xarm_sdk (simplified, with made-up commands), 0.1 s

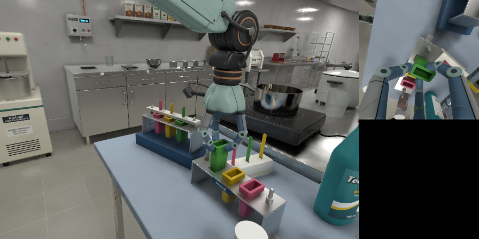R 541 -266 151, 1 1 -100, 89 -45 0, 33, tips 0 -24 146, 23 13 146, -20 12 146. Base. Camera 108 -402 380, 81 46 -36, 51 -86 4
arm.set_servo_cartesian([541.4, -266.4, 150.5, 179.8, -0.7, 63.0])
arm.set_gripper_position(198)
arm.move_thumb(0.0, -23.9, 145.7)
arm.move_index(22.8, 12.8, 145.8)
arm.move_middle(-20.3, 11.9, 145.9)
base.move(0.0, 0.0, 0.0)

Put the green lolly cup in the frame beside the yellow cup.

arm.set_servo_cartesian([541.3, -266.9, 115.4, 179.8, -0.7, 62.7])
arm.set_gripper_position(111)
arm.move_thumb(0.0, -17.8, 143.5)
arm.move_index(12.7, 7.6, 142.0)
arm.move_middle(-9.8, 8.2, 141.9)
